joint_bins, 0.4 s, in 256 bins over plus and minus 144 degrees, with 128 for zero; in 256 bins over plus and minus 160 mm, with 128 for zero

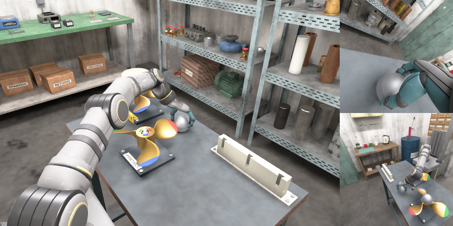R joints -42 69 -13 36 -26 73 92, 589 276 30, 0 0 -100, 68 -74 0, 50, tips 13 7 105, 18 69 105, 3 70 105. Torso joints 544. Base. Camera 64 -340 589, 51 67 -53, 79 -61 -1

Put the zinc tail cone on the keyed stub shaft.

127 112 129 144 126 120 116 112 128 128 128 128 128 128 128 128 128 128 128 128 128
